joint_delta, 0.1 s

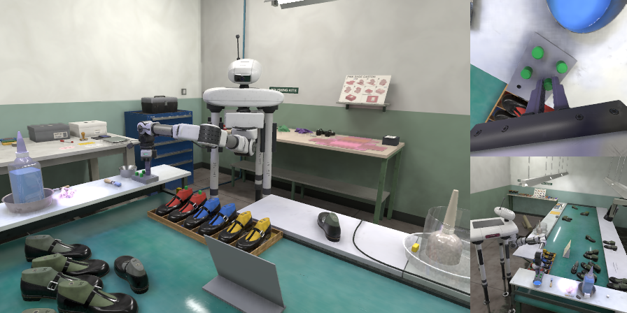R joints 27 107 88 102 73 88 -43, 332 -487 886, 0 0 -100, -100 -8 0, 14. Torso joints 521. Base. Camera 1774 -180 1326, -97 8 -24, 8 100 2

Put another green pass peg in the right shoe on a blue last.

R500500500500500500500486 B500500500
